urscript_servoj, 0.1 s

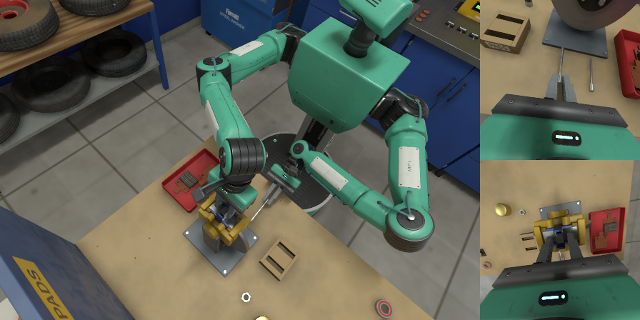R joints 100 1 -73 57 -100 103 55, 716 44 275, 18 1 -98, -1 -100 -1, 30. L joints 93 27 -115 133 -153 93 118, 516 82 39, 79 2 -61, 3 -100 1, 11. Torso joints 502. Base. Camera 902 182 909, -43 -28 -86, -66 74 9
servoj([1.7436, 0.0207, -1.2690, 0.9872, -1.7486, 1.8023, 0.9522]) # right
rq_move(185) # right
servoj([1.6315, 0.4626, -2.0152, 2.3187, -2.6745, 1.6233, 2.0549]) # left
rq_move(230) # left
set_torso([0.502])
set_base([0.000, 0.000, 0.0000])

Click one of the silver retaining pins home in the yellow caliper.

servoj([1.7396, 0.1294, -1.2331, 1.1517, -1.7450, 1.7722, 0.9580]) # right
rq_move(116) # right
servoj([1.7340, 0.4791, -1.9343, 2.3516, -2.5452, 1.6235, 2.0089]) # left
rq_move(254) # left
set_torso([0.501])
set_base([0.000, 0.000, 0.0001])
